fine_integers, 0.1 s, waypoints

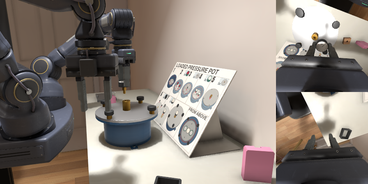R 283 -360 193, 0 0 -100, 96 -28 0, 47. L 387 -96 200, 0 0 -100, -25 97 0, 41. Base. Camera 288 -844 327, 19 96 -21, 98 -20 -3
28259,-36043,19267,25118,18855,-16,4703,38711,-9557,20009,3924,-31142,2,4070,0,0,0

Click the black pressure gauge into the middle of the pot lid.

28268,-35959,19270,25180,18773,3,4703,38755,-12192,20919,249,-31442,29,3109,-14,-11,0
